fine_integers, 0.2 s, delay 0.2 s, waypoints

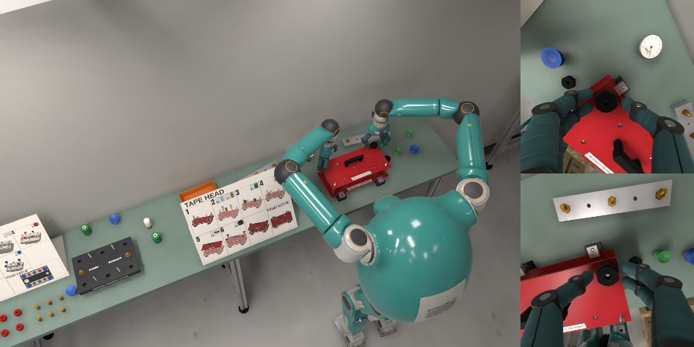R 495 -151 976, 0 0 -100, -20 -98 0, 40, tips 0 -29 146, 12 28 147, -12 28 147. L 495 91 976, 1 1 -100, 77 -64 0, 40, tips 0 29 145, 12 -28 147, -12 -28 147. Base. Camera -489 721 2639, 52 -18 -83, -38 -93 -4
49509,-15108,97571,-31218,3208,0,3960,0,-2859,14566,1151,2814,14675,-1152,2808,14672,49462,9069,97566,-28435,-13257,-192,3996,0,2898,14528,1152,-2828,14659,-1151,-2788,14655,0,0,0

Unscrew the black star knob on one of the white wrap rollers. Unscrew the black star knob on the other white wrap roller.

49690,-15164,97593,-26333,17078,-22,3970,0,-2854,14572,1151,2897,14669,-1151,2831,14667,49201,8959,97566,-31253,1173,-172,3990,0,3012,14528,1151,-2839,14653,-1152,-2842,14648,-4,-12,1
